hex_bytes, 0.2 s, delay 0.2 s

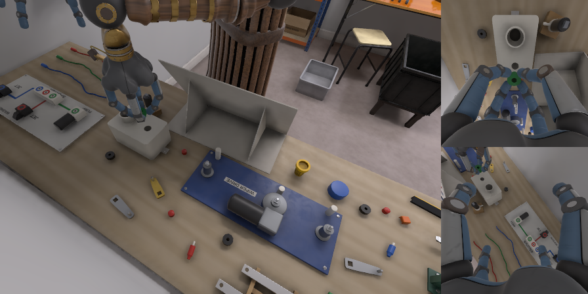R -491 307 689, 18 74 -64, -91 37 17, 195, tips 0 -110 179, 109 0 179, 0 109 179, -109 0 179. L -217 474 470, 0 100 0, -26 0 96, 25, tips 0 22 178, 23 0 179, 0 -23 178, -22 0 178. Base. Camera 644, 3 81 59, 100 -4 0

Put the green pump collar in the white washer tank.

8008008008008008000008008008008008008008008008008008008007FF7F892B7F97F5802F298008008007FA7F37F98027F27FD7F980E7FE800800800
